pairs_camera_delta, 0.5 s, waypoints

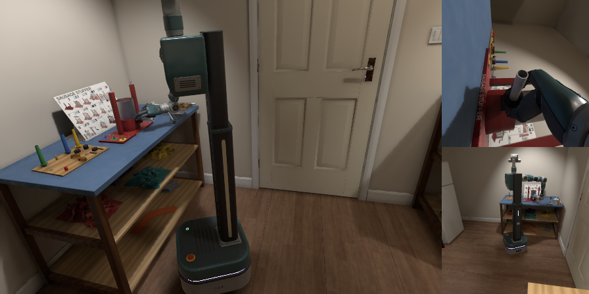R -500 -178 1638, -89 37 26, -29 -2 -96, 43, tips 15 17 124, 24 75 125, 6 76 125, -10 42 56, -22 42 52. Base. Camera 1349, -7 -90 -43

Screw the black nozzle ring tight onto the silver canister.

position x=+0 y=+1 z=+1 rotation rx=+3.9 ry=+0.1 rz=-0.7 grip=+7 thumb thumb_x=+1 thumb_y=-3 thumb_z=+0 index index_x=+0 index_y=+3 index_z=+0 middle middle_x=+0 middle_y=+4 middle_z=+0 ring ring_x=+0 ring_y=-1 ring_z=+0 little little_x=+1 little_y=-1 little_z=+1 | base forward=+0 left=+0 turn_left=+0.0
